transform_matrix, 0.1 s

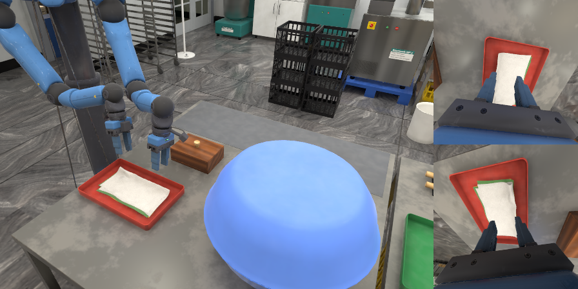R 509 184 148, 32 0 -95, -66 71 -23, 40. L 642 311 149, 15 -16 -97, 67 -71 22, 40. Base. Camera 1522 273 846, -78 23 -58, 28 96 1
right matrix: -0.673 -0.665 0.324 0.509 -0.702 0.712 0.003 0.184 -0.233 -0.225 -0.946 0.148; gripper: 0.040
left matrix: 0.726 0.670 0.154 0.642 0.688 -0.708 -0.161 0.311 0.001 0.223 -0.975 0.149; gripper: 0.040
base: 0.000 0.000 0.000

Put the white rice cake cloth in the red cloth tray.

right matrix: -0.672 -0.664 0.329 0.509 -0.701 0.713 0.006 0.181 -0.239 -0.226 -0.944 0.149
left matrix: 0.726 0.669 0.158 0.642 0.688 -0.708 -0.162 0.311 0.003 0.226 -0.974 0.151
